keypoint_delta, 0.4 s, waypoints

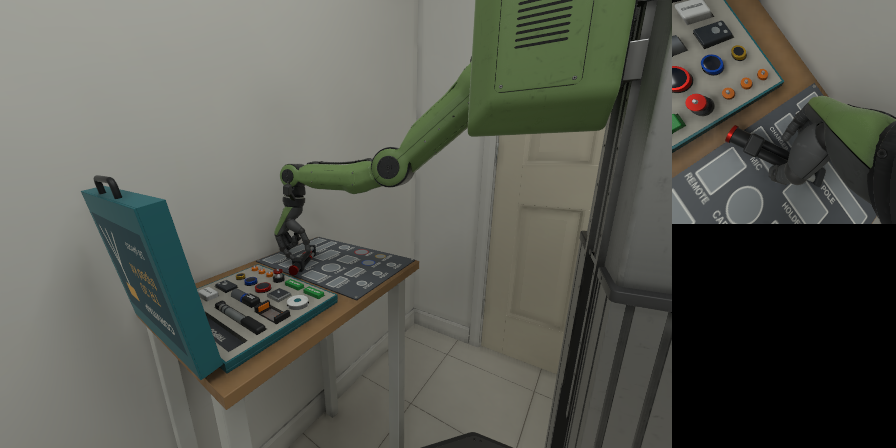R -125 315 833, 45 86 -23, -83 50 24, 27, tips 15 18 124, 15 76 126, 6 43 74, -10 40 66. Base. Camera 1159, -2 27 96, 100 6 0

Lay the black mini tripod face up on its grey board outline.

R504512499503497499496501501t500500500i500500500m500500499r500500500 B500500500
